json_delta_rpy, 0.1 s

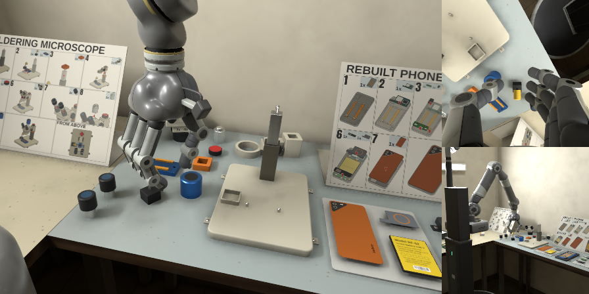R 473 -74 118, 2 0 -100, -76 64 -1, 46, tips 0 -36 176, 30 33 178, 0 33 178, -30 33 178. Base. Camera 33 -235 407, 87 13 -47, 18 -98 5

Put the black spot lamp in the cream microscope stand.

{"arm": {"position": {"x": 6.0, "y": 11.5, "z": 0.1}, "rotation": {"roll": -2.7, "pitch": 1.6, "yaw": 0.0}, "grip": 0.26, "thumb": {"thumb_x": 0.0, "thumb_y": -6.2, "thumb_z": 2.0}, "index": {"index_x": 0.0, "index_y": 3.2, "index_z": 1.0}, "middle": {"middle_x": 0.0, "middle_y": 3.2, "middle_z": 1.0}, "ring": {"ring_x": 0.0, "ring_y": 3.2, "ring_z": 1.0}}}
